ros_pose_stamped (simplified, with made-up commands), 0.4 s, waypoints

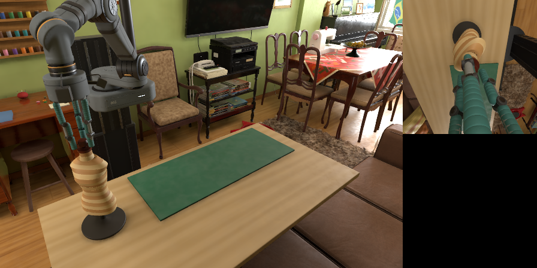R 493 -226 1138, 3 0 -100, -75 -66 -3, 37. Base. Camera 1221 -324 1526, -71 51 -49, 58 81 -1
pose: {position: {x: 0.4927, y: -0.2265, z: 1.1381}, orientation: {x: -0.910, y: 0.414, z: -0.015, w: 0.007}}
gripper: {position: 0.0371}
base: {forward: 0.0000, left: 0.0000, turn_left: 0.000}

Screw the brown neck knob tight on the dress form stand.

pose: {position: {x: 0.4923, y: -0.2266, z: 1.1382}, orientation: {x: -0.991, y: 0.130, z: -0.016, w: 0.002}}
gripper: {position: 0.0222}
base: {forward: -0.0001, left: -0.0001, turn_left: 0.000}
